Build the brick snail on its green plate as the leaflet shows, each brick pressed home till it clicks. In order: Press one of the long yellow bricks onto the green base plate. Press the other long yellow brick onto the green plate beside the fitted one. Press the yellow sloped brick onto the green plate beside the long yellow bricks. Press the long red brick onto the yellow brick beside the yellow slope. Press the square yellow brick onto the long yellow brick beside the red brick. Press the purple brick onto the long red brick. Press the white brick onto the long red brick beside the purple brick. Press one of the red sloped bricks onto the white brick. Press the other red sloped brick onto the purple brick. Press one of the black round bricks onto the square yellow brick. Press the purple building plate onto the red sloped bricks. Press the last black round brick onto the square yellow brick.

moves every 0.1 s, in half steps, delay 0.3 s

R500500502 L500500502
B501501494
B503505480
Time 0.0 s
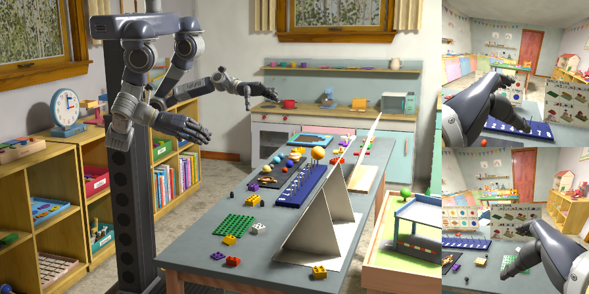C516 R475602645552572546580478444096t515488623i521606624m504606625r487607622l472604602e406613695 L537595748529557423408539495096t515512623i521394624m504394625r487393622l472396602e428605803

R500498500 B506509463
L501500502 B508512449
B509513442
B509513442
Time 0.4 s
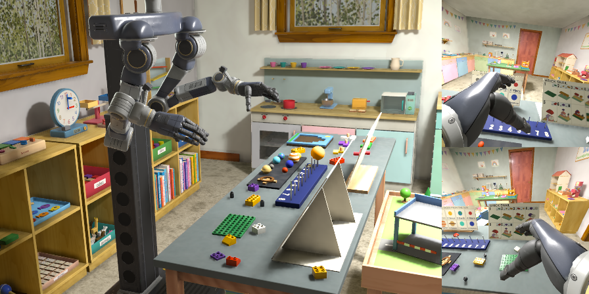C516 R472602643554571544578478441096t515488623i521606624m504606625r487607622l472604602e405613697 L538595744526557422408540499096t515512623i521394624m504394625r487393622l472396602e431605804

B508511450
B506508464
B503504482
hold
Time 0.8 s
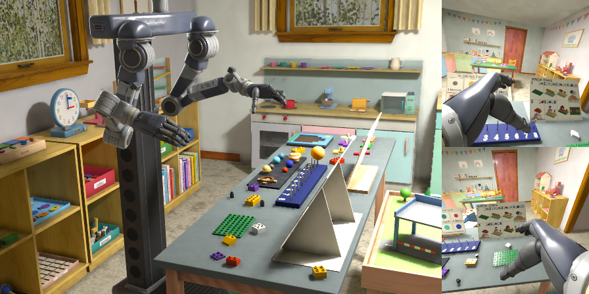C516 R460602642561572534566478428096t515488623i521606624m504606625r487607622l472604602e403613705 L542595730511557419409539515096t515512623i521394624m504394625r487393622l472396602e446605806

hold
hold
hold
hold
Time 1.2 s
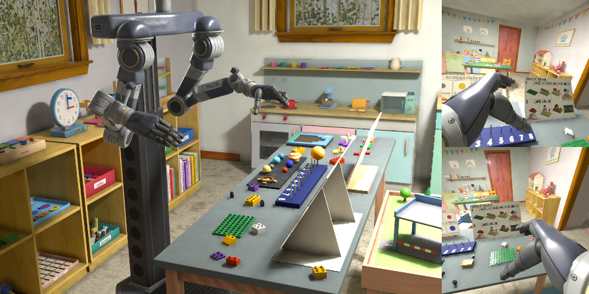C516 R456602641563572531563478425096t515488623i521606624m504606625r487607622l472604602e402613709 L543595725507557418410539519096t515512623i521394624m504394625r487393622l472396602e452605807

hold
R500506502e500506500 L500506502e500506500
R500520502e500520500 L500520502e500520500
R500534500e500534500 L500534502e500534500
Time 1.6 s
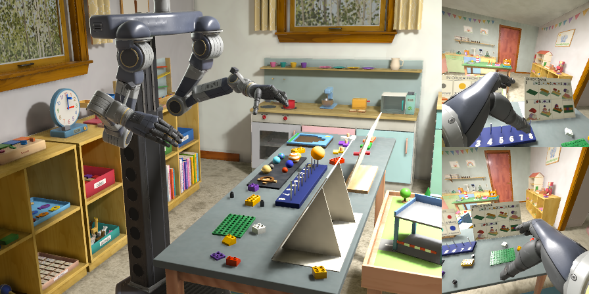C516 R456602641563572531563478425096t515488623i521606624m504606625r487607622l472604602e402613709 L543595725508557418410539519096t515512623i521394624m504394625r487393622l472396602e452605807

R500546500e503540503 L500546500e497538503
R500550502e504540507 L500550500e497536505
R500542502e501540502 L500542502e500538502
R500538502e500540500 L500538502e500540500
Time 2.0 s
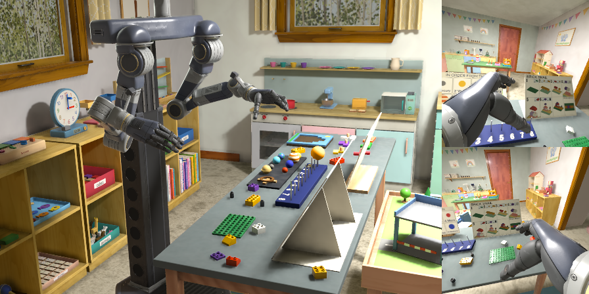C516 R456608641563572531563478425096t515488623i521606624m504606625r487607622l472604602e402617709 L543601725508557418410539519096t515512623i521394624m504394625r487393622l472396602e452609807

R500534502e499540498 L500534502e500542498
R498522501e494536492 L500522500e504540493
R500506502
hold
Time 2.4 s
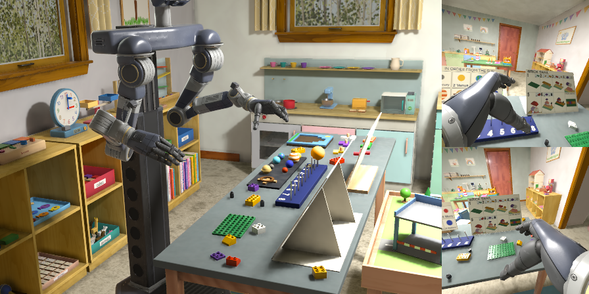C516 R456618641563571531563478425096t515488623i521606624m504606625r487607622l472604602e403626710 L543611725508557418410539519096t515512623i521394624m504394625r487393622l472396602e452618807

hold
hold
hold
hold
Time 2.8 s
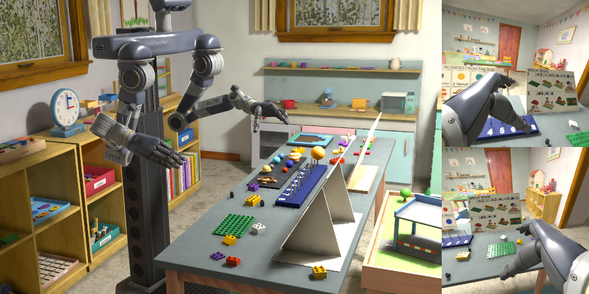C516 R456619642563572531563478425096t515488623i521606624m504606625r487607622l472604602e402631709 L543612725508557418410539519096t515512623i521394624m504394625r487393622l472396602e452623806

Ri501500500r500494501l500499500
Ri502500500m501500500r500467498l502482507
Rm502500500r502439474l505451500
Ri502500500m502500500r502446453l507438474
Rr504471453l505458454
Rl503485462
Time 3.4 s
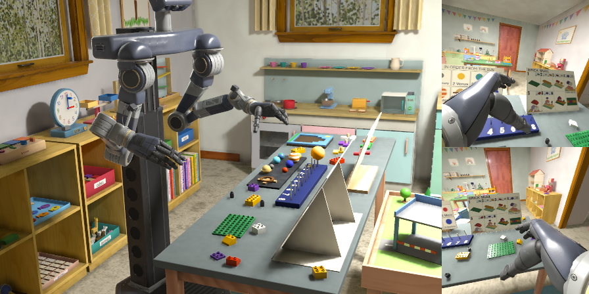C516 R456619642563572531563478425096t515488623i523605624m505606625r487583622l473592607e402630709 L543612725508557418410539519096t515512623i521394624m504394625r487393622l472396602e452623806

Rr500499492l500501482
Rr500500495l501501493
Rr500501496
Li501500500r500507501l500501500
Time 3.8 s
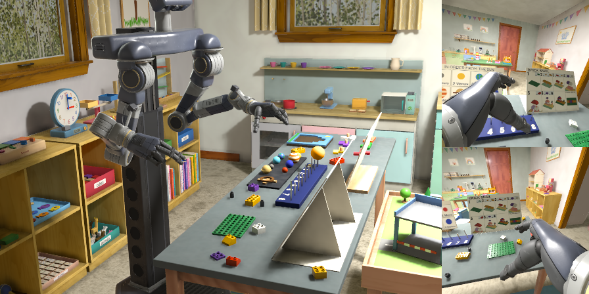C516 R456619642563572531563478425096t515488623i524605624m506606625r490539571l478538564e402630709 L543612725508557418410539519096t515512623i521394624m504394625r487393622l472396602e452623806

Li502500500m501500500r500533498l502518507
Lm502500500r502561474l505549500
Li502500500r502554453l507562474
Lr504529453l505542454
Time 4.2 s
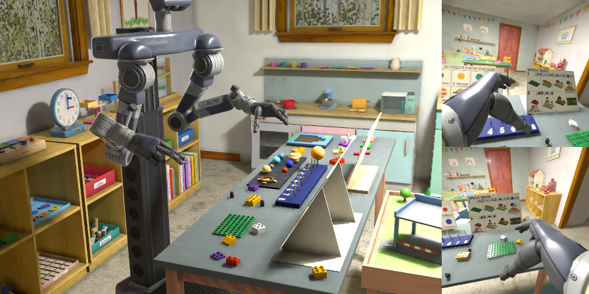C516 R456619642563572531563478425096t515488623i524605624m506606625r490540567l479539560e402630709 L543612725508557418410539519096t515512623i522395624m504394625r487398622l472397603e452623806

Lr502506474l502513462
Lr500501491l501500483
Lr500500495l501500494
R501502502t500507501i500490501m500492500 L499500504500498500500t500493501i500510501m500507500r500499496l501500496
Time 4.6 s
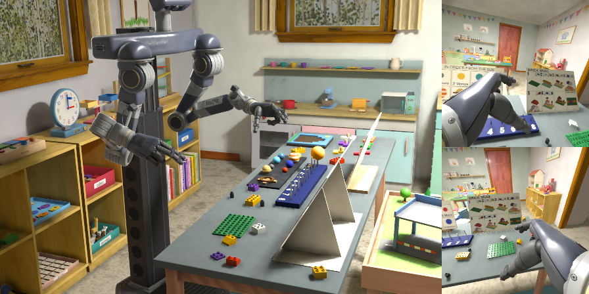C516 R456619642563572531563478425096t515488623i524605624m506606625r490540567l479539560e402630709 L543612725508557418410539519096t515512623i524395624m506394625r490460578l478462579e452623806

R509504506500500502500t500512501i500485501m500488500 L502502509502496500500t500488501i500515501m500512500
R522510511497498505500t500512501i500487500m500488500 L513506513502490500500t500488501i500513500m500512500
R539522516495496511500t500512500i500489500m500488500 L530510520504482501500t500488500i500511500m500512500
R558530514492496515500t500513500i500488500m500488500 L553516521504476499500t500487500i500512500m500512500
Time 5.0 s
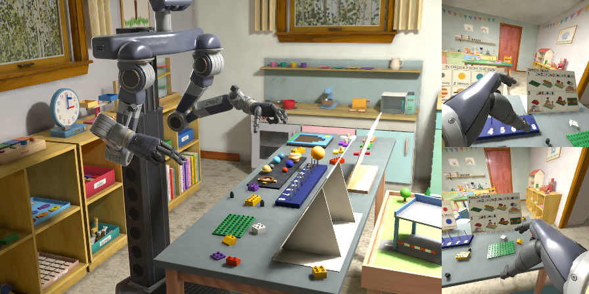C516 R456620642562572531563478425093t515492624i524599626m506602625r490540567l479539560e402630709 L543612726508557419410539518093t515508624i524401626m506398625r490460567l479461560e452623807

R575538512492494517500t500513500i500489500m500488500 L577518514502472499500t500487500i500511500m500512500
R585542514491492519500t500510500i500495500m500490500 L595520508502472499500t500490500i500505500m500510500
R590542518489492520500t500504500i500497500m500495500 L602520504503472497500t500496500i500503500m500505500
R589542524487492521500t500503500m500497500 L600520504503472497500t500497500m501503500
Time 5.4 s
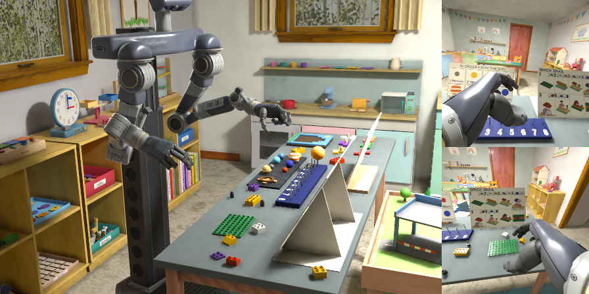C516 R467625645555578530567481428060t515508624i524582625m506585625r490540567l479539560e402630711 L552615729520560422408539506060t515492624i524418625m506414625r490460566l479461559e452624803

R587540531487492521500t500504500i500496500m500497500r500500499 L599520507503472497500t500496500i500504500m500503500r500500499
R583540539487492520500t500501500i500499500m500499500 L596520513503468495500t500499500i500501500m500501500r499500500
R579540548485492519500 L590520520505466497500
R575540555485490519500i500501500 L578520527506464499500i500499500
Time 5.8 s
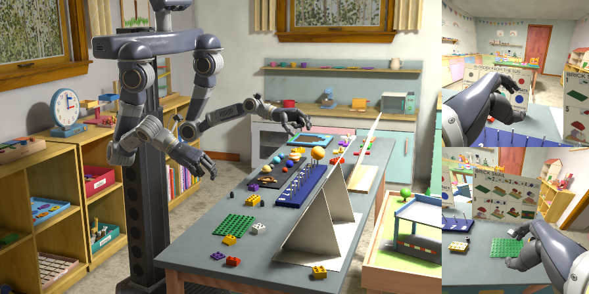C516 R484634648541587527573486434048t515515624i524578625m506578625r490540567l479539560e404631706 L573619730535560428409540490048t515485624i524422625m506421625r490460566l479461559e465631792

R569538562486490517500i500501500 L561520537506462501500i500499500
R564538567486492517500 L545518546507462504500
R559538572486492515500 L529516552507464504500
R553538572488492514500 L515516557507464506500
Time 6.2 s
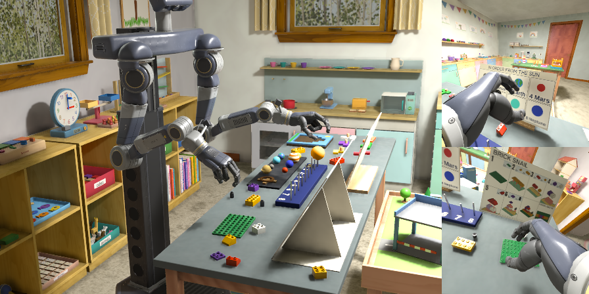C516 R504645659524595520581492441046t515516624i524577625m506577625r490540566l479539559e409633701 L596625735554562444416543466046t515484624i524423625m506423625r490460566l479461559e478634786

R545538570488494514500 L504514561506464508500
R537534567489494512500 L495514565506464510500
R529530560492494508500 L487514569505464512500
R519528550494496507500 L481512571505466514500
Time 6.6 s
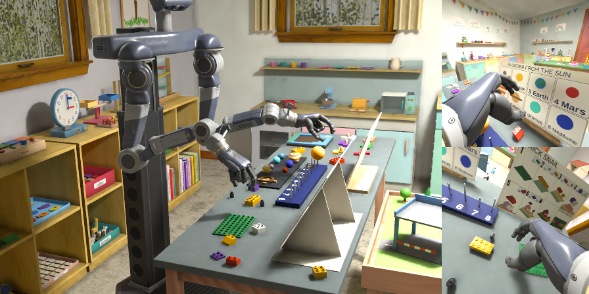C516 R515653673513598512584496447046t515516624i524577625m506577625r490540566l479539559e416634698 L602629746564567461425542449046t515484624i524423625m506423625r490460566l479461559e483635785

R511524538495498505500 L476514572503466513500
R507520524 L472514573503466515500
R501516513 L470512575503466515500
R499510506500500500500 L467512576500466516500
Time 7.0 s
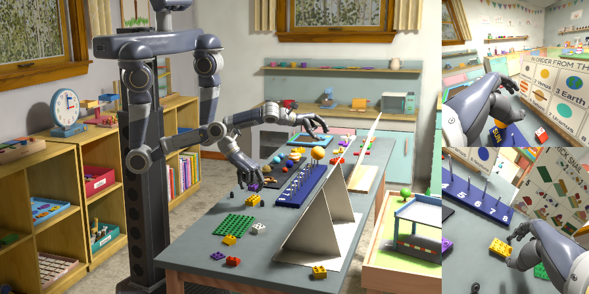C516 R522661687504600505587499450046t515516624i524577625m506577625r490540566l479539559e422635698 L599632764565574484440538430046t515484624i524423625m506423625r490460566l479461559e483635785

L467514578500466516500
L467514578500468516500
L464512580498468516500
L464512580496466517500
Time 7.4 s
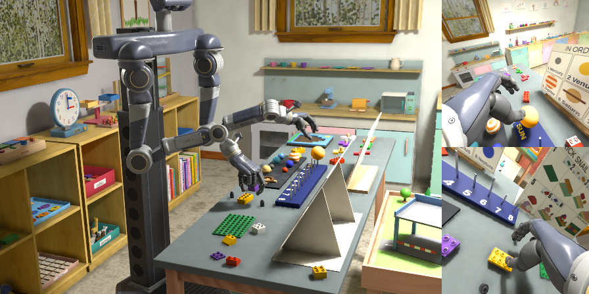C516 R523664690503600504587499450046t515516624i524577625m506577625r490540566l479539559e423635698 L592636782558582501456532416046t515484624i524423625m506423625r490460566l479461559e483635784

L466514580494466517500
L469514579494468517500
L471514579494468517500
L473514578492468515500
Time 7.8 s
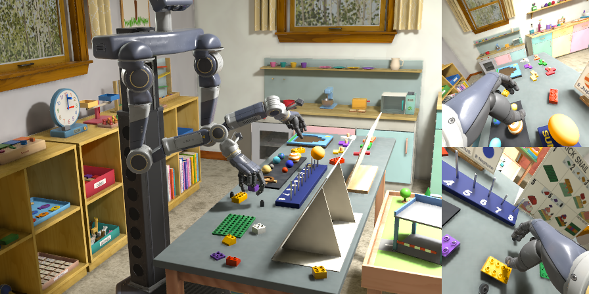C516 R523664690503600504587499450046t515516624i524577625m506577625r490540566l479539559e423635698 L586639798547588511473527408046t515484624i524423625m506423625r490460566l479461559e484635783

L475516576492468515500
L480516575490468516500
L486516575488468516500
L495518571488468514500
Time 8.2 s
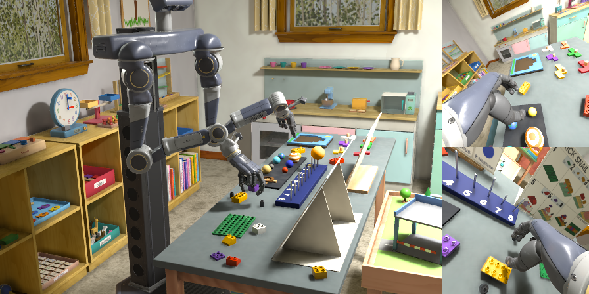C516 R523664689503600504587499450046t515516624i524577625m506577625r490540566l479539559e423635698 L578643818530594516496518402046t515484624i524423625m506423625r490460566l479461559e489635782

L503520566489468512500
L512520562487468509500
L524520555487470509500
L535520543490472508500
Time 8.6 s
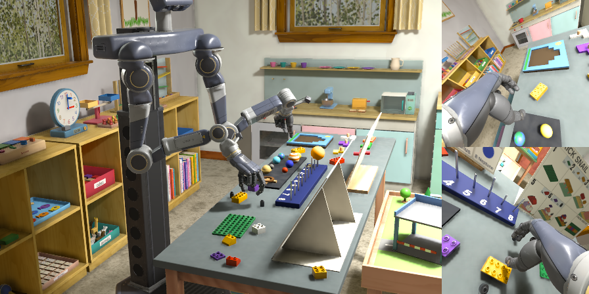C516 R523664690503600504587499450046t515516624i524577625m506577625r490540566l479539559e423635698 L576648834515598513519510402046t515484624i524423625m506423625r490460566l479461559e502633781

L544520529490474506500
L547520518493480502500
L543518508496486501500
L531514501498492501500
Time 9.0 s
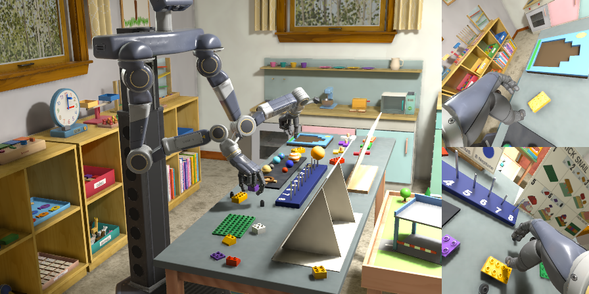C516 R523664690503600504587499450046t515516624i524577625m506577625r490540566l479539559e423635698 L582653845506600506541503409046t515484624i524423625m506423625r490460566l479461559e520627784

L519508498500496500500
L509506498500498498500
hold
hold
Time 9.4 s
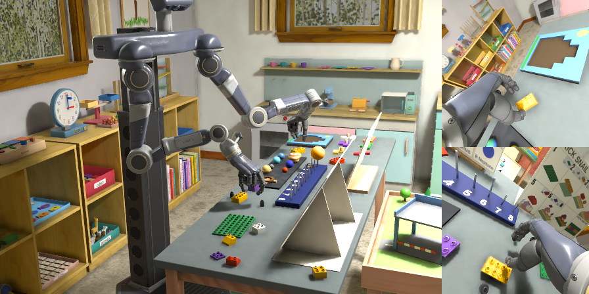C516 R523664690503600504587499450046t515516624i524577625m506577625r490540566l479539559e422635698 L591657847503600503549501413046t515484624i524423625m506423625r490460566l479461559e532619787

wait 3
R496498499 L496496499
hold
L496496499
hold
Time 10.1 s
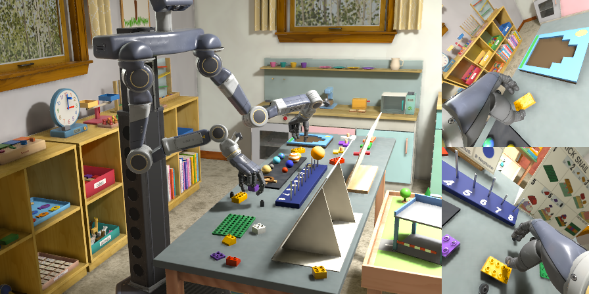C516 R523664690503600504587499450046t515516624i524577625m506577625r490540566l479539559e422635698 L592658847504600503550501413046t515484624i524423625m506423625r490460566l479461559e533618787

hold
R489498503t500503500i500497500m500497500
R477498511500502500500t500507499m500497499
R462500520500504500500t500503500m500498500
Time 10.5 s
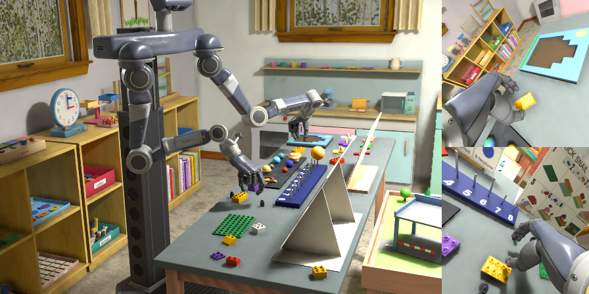C516 R523664689503600504587499450046t515516624i524577625m506577625r490540566l479539559e422635698 L592658847504600503550501413046t515484624i524423625m506423625r490460566l479461559e532618787

R453502524500506500500t500507499i499496499m500496499l500500499
R458510521500506500500t500498500i499500500m500500501l500500501
R468518515i500501500m500501500l500500501
R482526508
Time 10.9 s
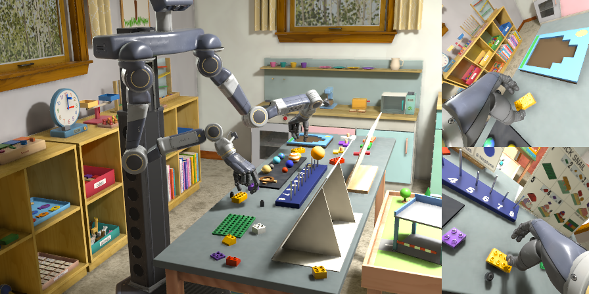C516 R517664693503600504586499448039t515521624i524574625m506575625r490540566l479539559e418635696 L592658847504600503550501413046t515484624i524423625m506423625r490460566l479461559e532618787

R493532502t500503500i501496500m500495500
R498526501m500495500
R498516500t500504500i500495500m500495500
Rt500503500i500495500m500495500
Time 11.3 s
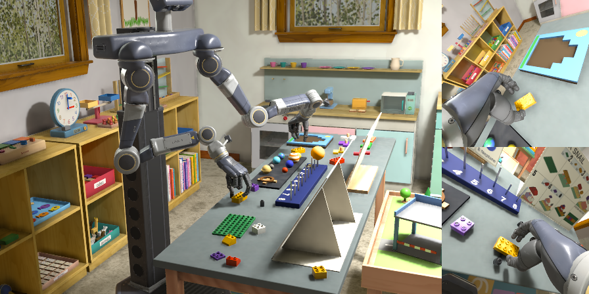C516 R511669695503600504585499447040t515520624i524574625m506574625r490540566l479539560e411633693 L592658847504600503550501413046t515484624i524423625m506423625r490460566l479461559e533618787

Rt500503500i500495500
Rt500499500i499500500m501500500
Rt501515496i499494498m500494497r500500499l500500498
Rt503530490i498487496m499487494r500500497l501500497
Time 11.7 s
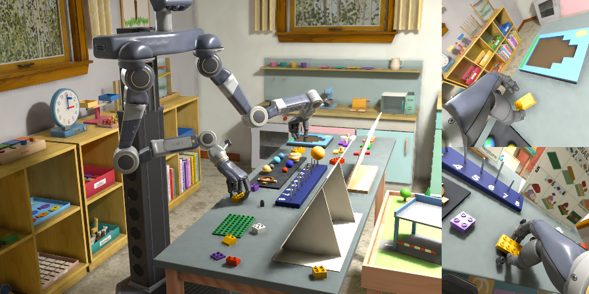C516 R511672696503600504585500447030t515523624i524568625m506568625r490540566l479539560e410633693 L592658847504600503550501413046t515484624i524423625m506423625r490460566l479461559e533618787

Rt504537485i498482494m499483493
Rm499483493r500500497l501501497
Ri498481494m500482493r500500497
Rt503533487i498482494m500483493l500500498
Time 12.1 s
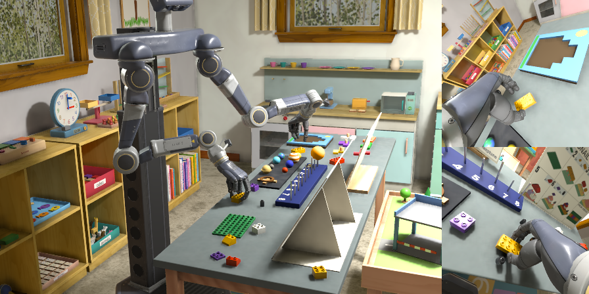C516 R511672695503600504585500447026t515526623i524567625m506567625r490540564l479539558e410633693 L592658847504600503550501413046t515484624i524423625m506423625r490460566l479461559e533618787

Rt503530489i498483495m499484494r500500497l500500498
Rt502527491i498486496m498486495l500500498
Rt502523493i498488497m499488496r500501497l500501498
R498498500t502518495i498491497m500491496l500501498
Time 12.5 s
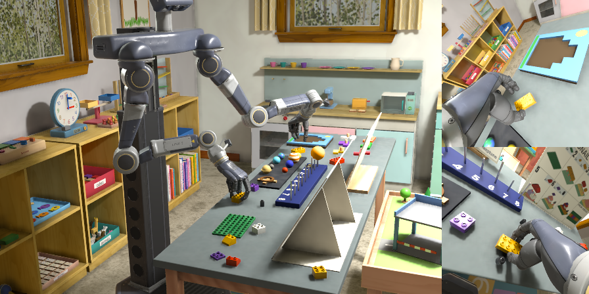C516 R511672695503600504585500447026t515526624i524567625m507567625r490540561l479540555e410633693 L592658847504600503550501413046t515484624i524423625m506423625r490460566l479461559e533618787

R502490499499500498500t502516496i498492498m500492497r500501498l500501498
R508482494499500496500t501515496i499492498r500501499
R519474480497498489500t502519495i499491498m499491497l500501499
R526468459494496482500t502523493i499489497m499490496r500501499
